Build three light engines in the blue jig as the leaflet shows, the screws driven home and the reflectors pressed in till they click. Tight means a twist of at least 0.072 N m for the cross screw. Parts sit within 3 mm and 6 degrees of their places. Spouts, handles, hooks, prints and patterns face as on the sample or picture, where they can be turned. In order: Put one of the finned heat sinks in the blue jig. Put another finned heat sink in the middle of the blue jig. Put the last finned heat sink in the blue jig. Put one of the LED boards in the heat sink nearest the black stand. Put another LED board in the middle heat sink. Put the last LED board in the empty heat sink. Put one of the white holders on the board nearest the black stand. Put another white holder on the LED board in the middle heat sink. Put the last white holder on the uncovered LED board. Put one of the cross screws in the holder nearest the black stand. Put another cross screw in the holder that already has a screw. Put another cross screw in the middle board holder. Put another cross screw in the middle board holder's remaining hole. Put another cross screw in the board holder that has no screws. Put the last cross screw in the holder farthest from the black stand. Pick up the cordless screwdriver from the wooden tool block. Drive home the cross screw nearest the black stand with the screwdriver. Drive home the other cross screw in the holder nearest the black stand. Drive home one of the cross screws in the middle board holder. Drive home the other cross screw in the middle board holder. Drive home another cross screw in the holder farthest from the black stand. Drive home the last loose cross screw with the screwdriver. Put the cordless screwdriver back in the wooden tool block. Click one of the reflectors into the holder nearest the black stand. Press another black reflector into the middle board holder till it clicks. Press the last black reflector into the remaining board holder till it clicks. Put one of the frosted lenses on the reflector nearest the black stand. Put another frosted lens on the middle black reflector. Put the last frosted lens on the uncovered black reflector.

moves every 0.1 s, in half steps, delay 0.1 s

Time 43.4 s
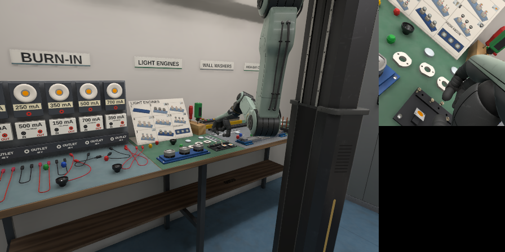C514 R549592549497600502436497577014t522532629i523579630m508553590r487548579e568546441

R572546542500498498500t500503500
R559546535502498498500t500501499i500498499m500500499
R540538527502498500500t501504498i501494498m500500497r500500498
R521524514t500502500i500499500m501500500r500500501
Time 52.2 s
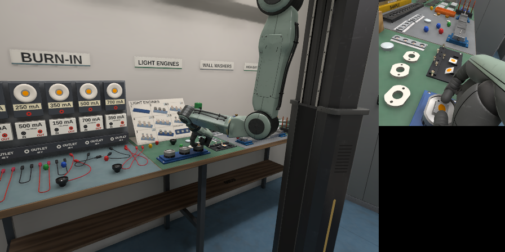C514 R513600528483593533588499548006t522539628i524574631m508554579r487550570e564546437

Rt501501500
Ri500499500
Rt500499500i500501500
hold
Rt500498500i500501500
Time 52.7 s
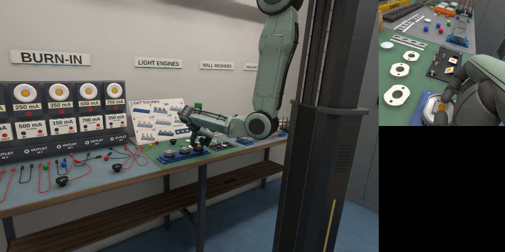C514 R513600528483593533588499548007t522538628i524575631m508554579r487550570e565546437

R500500498i500501500
Rt500497500i500502500
Rt499497500
Rt499497501
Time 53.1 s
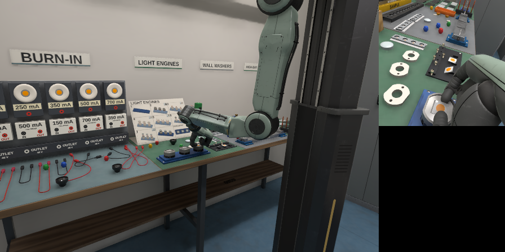C514 R513600527483593533588499548009t522537628i524576631m508554579r487550570e565546437

hold
Rt499498501
Rt499498501
hold
Rt499498501
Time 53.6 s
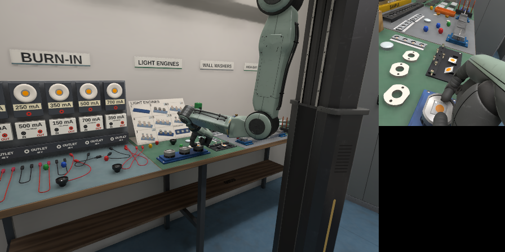C514 R513600527483593533588499548011t522536628i524577631m508554579r487550570e565546437

R498500500
R498494500
R500488500
hold
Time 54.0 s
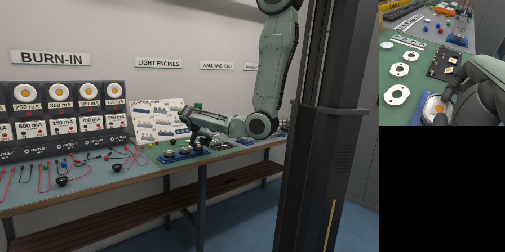C514 R513600527483593533588499548011t522535628i524577631m508554579r487550570e565546437

Rt501501500m500499504r500499504
R500500500m500499507r500499506
Rm500500507r500499506
R500496502m500500505r500499505
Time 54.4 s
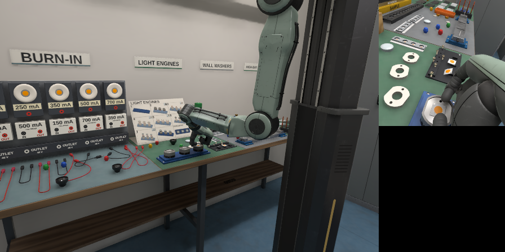C514 R513599527483593533588499548011t522535629i524577631m508552583r487549574e565546437

R513482507496502498500i500501500m500500503
R527470516492506497500m500500502
R551468530487510493500t500499500r500500501
R570476543483512491500m500500501
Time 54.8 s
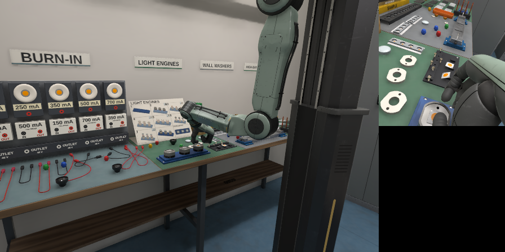C514 R516595529485594530589499546011t522535629i524578631m508553588r487548579e564546437

R580490548481512489500
R582500550483512489500
R584514549483514489500
R582524548481514489500
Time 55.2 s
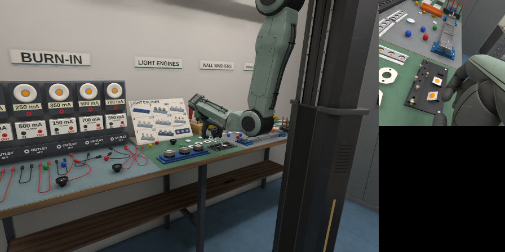C514 R533592538493598519592499539012t522534629i524578631m508552589r487548580e561546443

R574536544481512491500
R565544539483512491500
R548540528487510493500
R532532520492506495500
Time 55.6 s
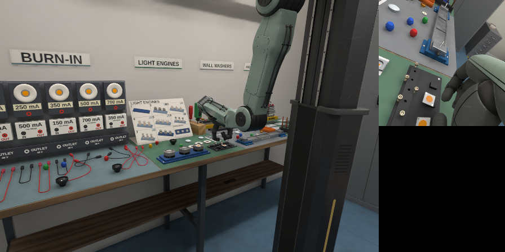C514 R549600547500600505595499530012t522534629i524578631m508552589r487548580e558544454

R515518509
hold
R500500498
R500500498500500500500
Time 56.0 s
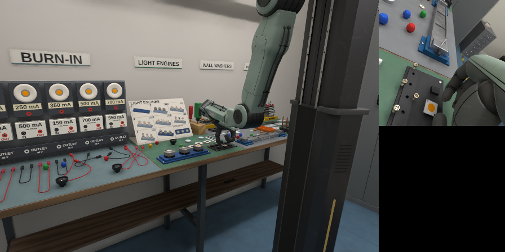C514 R554604550502600500596498527012t522534629i524578631m508552589r487548580e558543458

R500502502
R501512508500502500500
R501520514500504498500
R499520510
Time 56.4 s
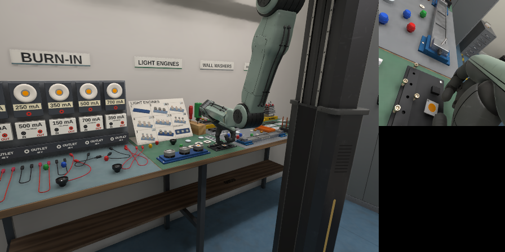C514 R554605550502600500596498527012t522534629i524578631m508552589r487548580e557543459

R498516504
R500510500
hold
hold
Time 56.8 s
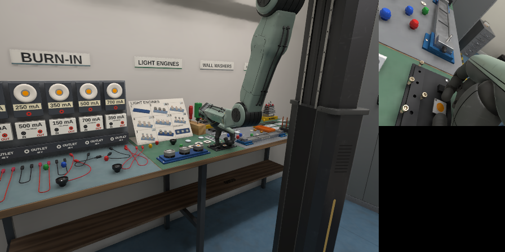C514 R554609552503600500597497526012t522534629i524578631m508552589r487548580e556542461

hold
hold
hold
Rt500502500i500498500
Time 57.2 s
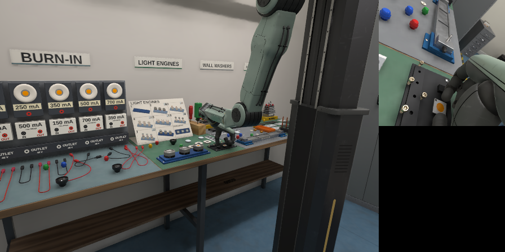C514 R554609552503600500597497525012t522534629i524578631m508552589r487548580e557542461

Rt500505500i500494500
hold
Rt500501500i500497500
Rt500500499i500498498m500500499r500500499
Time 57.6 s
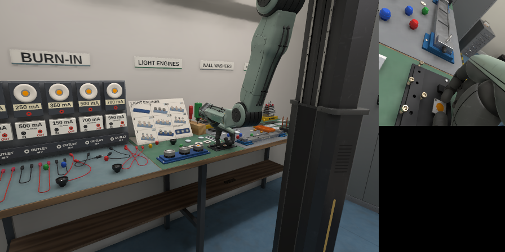C514 R554609552503600500597497525008t522537629i523575632m508552589r487548580e557542461

Rt501501498i501497497m500500496r500500496
Ri501497498
Rt500503499i500497499m500500496r500500496
Ri500497500m500500496r500500497
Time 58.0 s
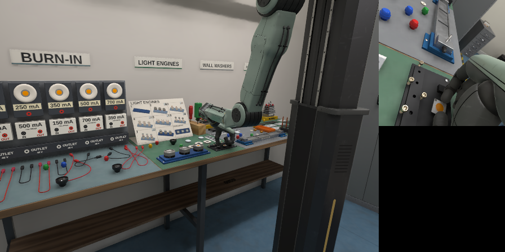C514 R554609552503600500597497525007t523537628i524574630m508553586r487549576e557542461

Rm500500496r500500497
Rm500500496r500501497
R500500500
R500494498
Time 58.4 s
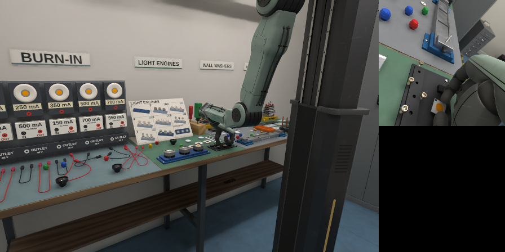C514 R554609552503600500597497525007t522537628i524573631m508553581r487549572e557542461

R498484498502500500500m500501499r500501499
R489468493506498502500
R479456486510494503500
R460450471514490503500
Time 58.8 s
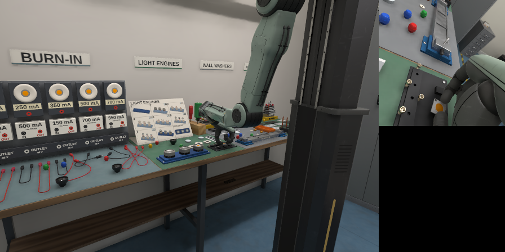C514 R553605551503600502597497526007t522537628i524573631m508553579r487550571e557543459

R441450461518490505500
R428460454521490506500
R422472448519488507500
R417482446519488507500
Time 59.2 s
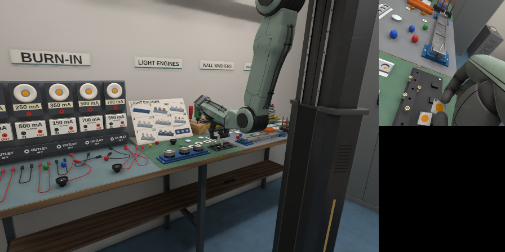C514 R541595544499599516594496533007t522537628i524573631m508554579r487550571e559545448

R415490447519488509500
R415498445519488509500
R415502445519488509500
R417508446519488511500
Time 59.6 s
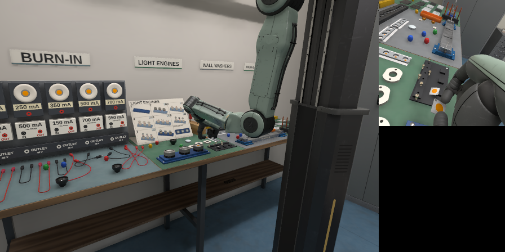C514 R522592533492595530591495540007t522537628i524573631m508554579r487550571e562546440

R417514446519488511500
R420520448517488511500
R426524452515488511500
R443524462513490509500
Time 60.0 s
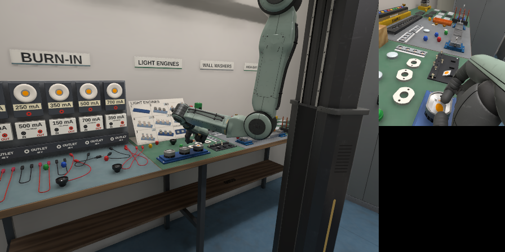C514 R504594522483589542588494547007t522537628i524573631m508554579r487550571e563546437

R460520475508492505500
R479510488504496504500
R492504497
hold
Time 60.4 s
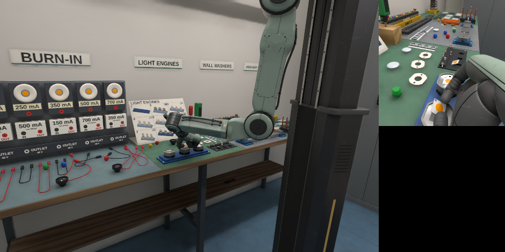C514 R495597516478585548586494551007t522537628i524573631m508554579r487550571e562546436

hold
R502506498496508504500
R502514496495514508500
R502514498496510506500t502502499
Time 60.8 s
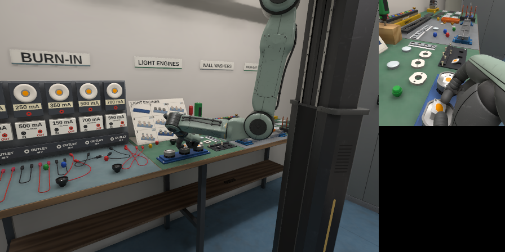C514 R495598516477585547587496549007t522537628i524573631m508554579r487550571e562546437

R502510498
R500504498
hold
R498502498
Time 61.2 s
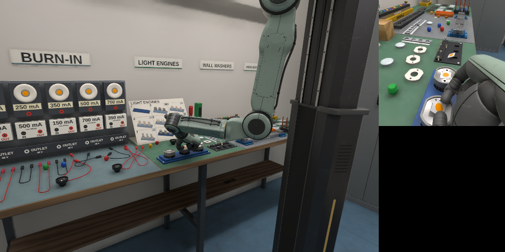C514 R495600515477585547589499545007t523537628i524573631m508554579r487550571e561546437

R498502496
hold
R500502496i500498499
Rt500501500i500499500
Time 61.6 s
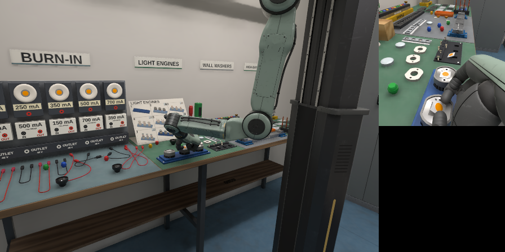C514 R495600515477585547589499545007t524537628i524573631m508554579r487550571e561546437

Rt500499500i500501500
hold
Rt500498500i500501500
Ri500502500
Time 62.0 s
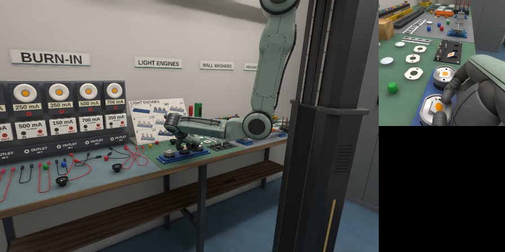C514 R495600514477585547589499545008t524537628i524574630m508554579r487550571e561546437

Rt499497500i499503500
Rt499497501
R500502500i499503501
Rt499497501
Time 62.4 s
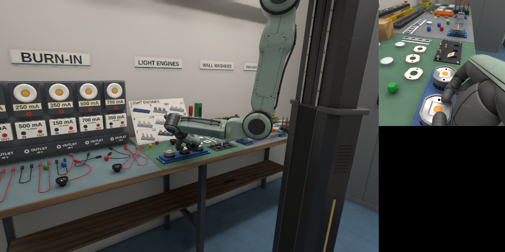C514 R495600514477585547589499545010t524535627i524575630m508554579r487550571e561546437

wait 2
R500496500t499497502
R500490500t499496502i499503501
R500490500i499503501
Rt500499500m500500502r500499502
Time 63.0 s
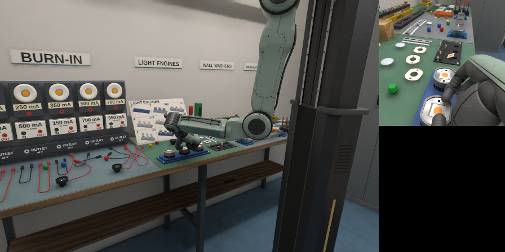C514 R495599514477585547589499545014t523532629i523578631m508554579r487550571e561546437

Rt499503500m500499506r500499505
Ri500499499m500500507r500499506
Rt499500500i500502500m500500506r500499506
R494494498492492495500t500495500i499506500m500500504
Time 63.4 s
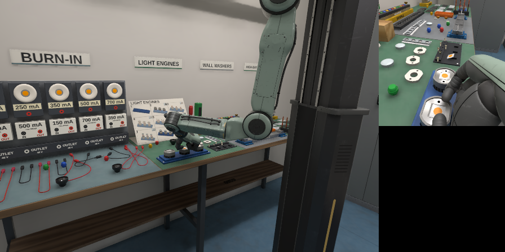C514 R495599514477585547589499545013t522534629i523578631m508553586r487549576e561546437

R488486495481484491500t500491502i499509500m500499503
R485484493477480490500t499489502i498510502r500500501
R488486495477480490500t496489507i498510507
R486486495477480490500t496490511i498510512
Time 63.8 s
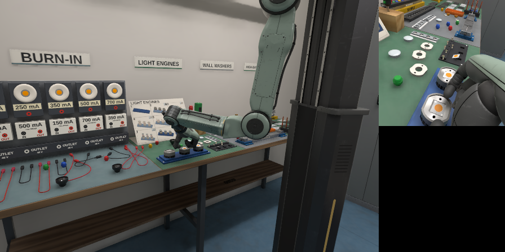C514 R493597513478592533583500556028t521523631i522589633m508552589r487548579e560546437

R486486495477480490500t498490514i498510515
R485486493475480490500t501493511i500504510
R486486495477480490500t503496506i500504505
R486486495477480490500
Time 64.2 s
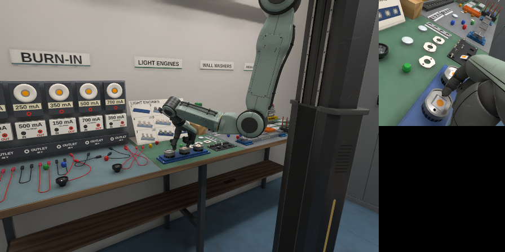C514 R489594511482598512574506567046t519511647i520600649m508552589r487548579e557546440

R485488493477480490500t501499501
R486486495477480490500
R486488495479482490500t498499500
R490494497486488495500
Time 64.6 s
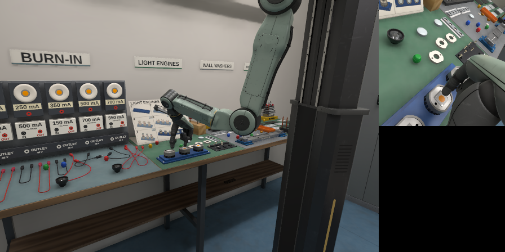C514 R487591509489599493563512576049t521510649i519603650m508552589r487548579e551545443

R498498500496496498500
hold
hold
hold
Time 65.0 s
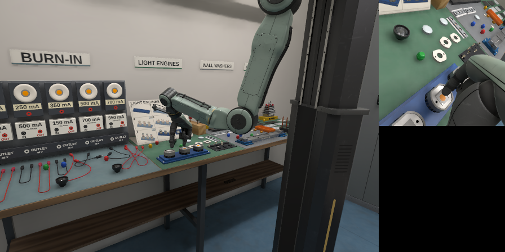C514 R486590508491599489561514578049t519510649i519603650m508552589r487548579e549544445

hold
R498512498
R498520498
R500518500500502500500
R500510500
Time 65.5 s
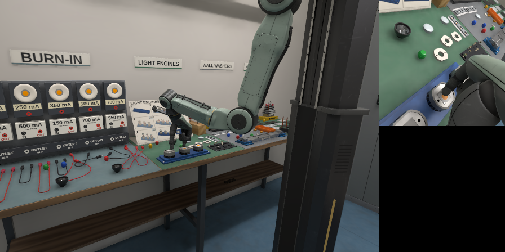C514 R486593508491599489561514578049t519510649i519603650m508552589r487548579e549544445

R502506500
R504506502
R504506502
R504506502
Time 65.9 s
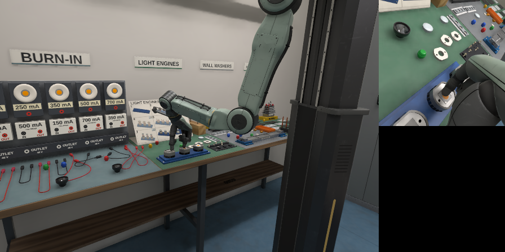C514 R486593508491599490562513578048t519510649i519602650m508552589r487548579e549544445

R502506502
R498506502
R498506502
R496506504i500502500
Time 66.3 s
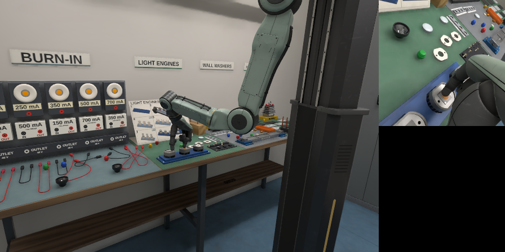C514 R486594509491599490562513578048t519510649i519602650m508552589r487548579e549544445

hold
R498504502
R498500502
R498492502i501503501
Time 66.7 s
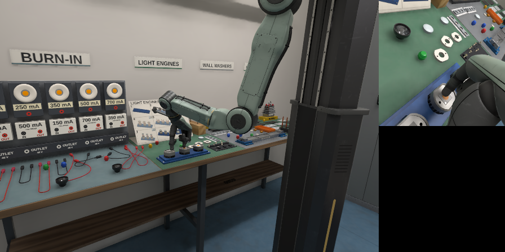C514 R486594510491599490562513577048t519510649i519602650m508552589r487548579e549544445

R498480500
R498474500i500499500
R500482500
hold
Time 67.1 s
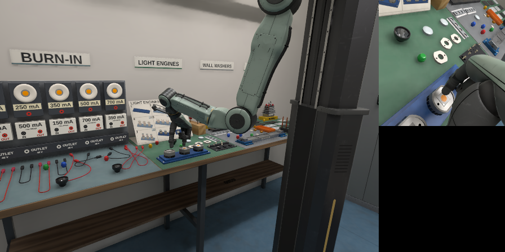C514 R485590510491599489562514577049t519510649i520604650m508552589r487548579e548544446

hold
hold
R511490509498486494500t501503497i500497498
R524482518497472490500t501507490i500494492
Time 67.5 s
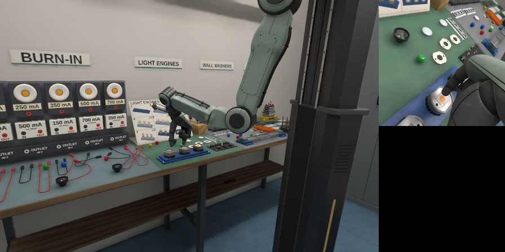C514 R486589510492599489561514578048t519510649i519603650m508552589r487548579e548544446

R532484524497468488500t502510483i501492487
R538490527497468488500t502509484i502492484
R542494529497468486500t501508490i502492489
R545496531499470484500t501509496i502491494
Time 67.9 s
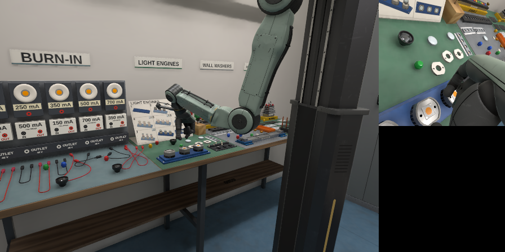C514 R494586515504599485541512590030t522522631i521591633m508552589r487548579e551544446

R551500536499472482500t500510499i501490499
R559504539498476480500i500495500
R568508547500484478500i500495500
R572512550502494476500t500499500i500496500
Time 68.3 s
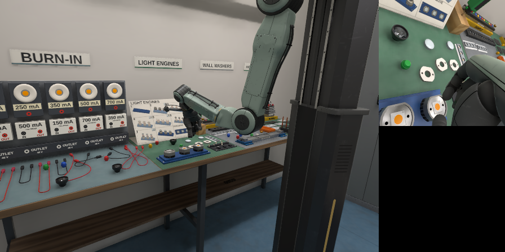C514 R506586524520597486524509597015t522533629i523581631m508552589r487548579e554545446

R572516548502508476500t500499500
R564518545500520476500t500502500i500498500
R556520542500526478500t500500499
R549522538499530482500t501502499i501496499m500500498r500500498
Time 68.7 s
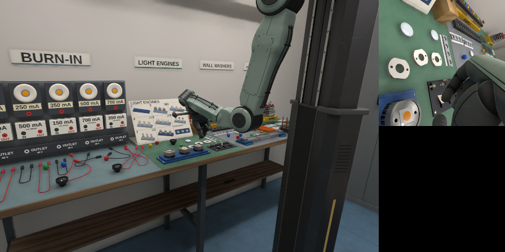C514 R522590534536592483533505594012t522534629i523577631m508552589r487548579e554544449

R545522533499532484500t500502500i500500499m500500501r500500501
R541522531499532486500t500502500i500499499m500501500r499500500
R536524529497532486500i500502501m500500501r500500501
R534524527495532486500i500501501
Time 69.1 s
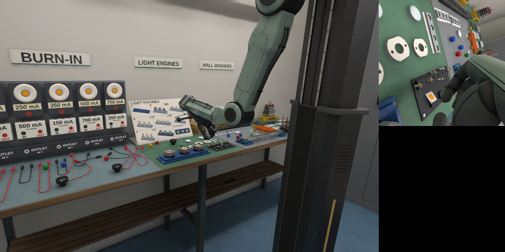C514 R532595541541587472555502584010t522535628i524576630m508552589r486548579e548541459

R534526525495532488500
R532528524495532488500
R528528522495528490500
R524526518495524492500
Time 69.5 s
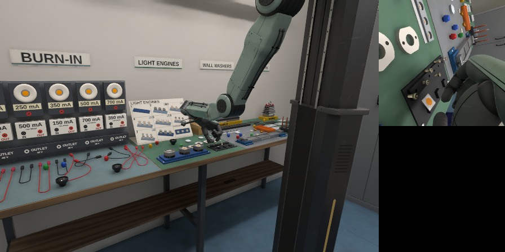C514 R540600546540581458574499568010t522536628i524577631m508552589r487548580e542535473

R515516511498514494500
hold
R500500498
hold
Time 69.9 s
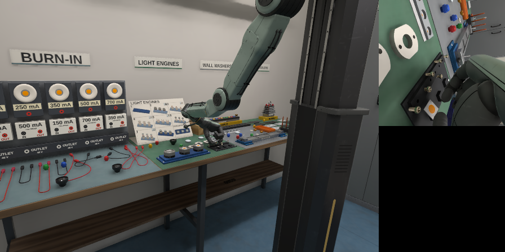C514 R542603548539579453579498561010t522536628i524577631m508552589r487548580e539529483

hold
hold
R506508498509504507500
R510514495519506515500
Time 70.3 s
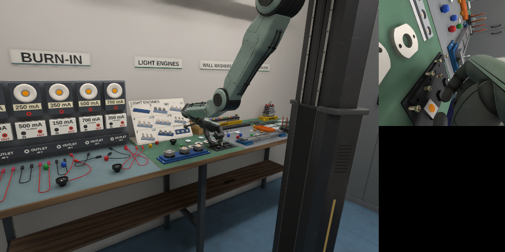C514 R542603548538580454579498561010t522536628i524577631m508552589r487548580e540530482

R511516491519504513500
R507514493513502509500
R502516498
R500514502
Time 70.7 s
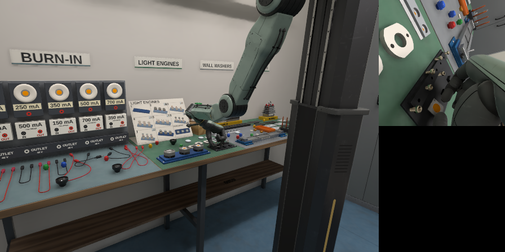C514 R544607546529588462581498558010t522536628i524577631m508552589r487548580e545535475

R500508502500500500500
hold
R500500498
R500500498
